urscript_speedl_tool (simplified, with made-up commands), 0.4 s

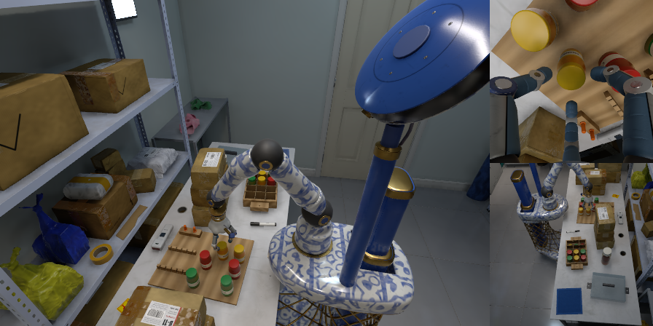R -134 925 770, 0 100 0, -99 0 -13, 57, tips 0 -36 147, 32 18 147, -32 19 147. Base. Camera 1041, -2 56 83, 100 3 0

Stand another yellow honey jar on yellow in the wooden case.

speedl(in_tool([-0.002, 0.000, 0.051, 0.00, 0.00, 0.00]), a=5)
rq_move(152)
set_thumb([0.000, 0.000, 0.000])
set_index([0.000, 0.000, 0.000])
set_middle([0.000, 0.000, 0.000])
set_base([0.000, 0.000, 0.000])
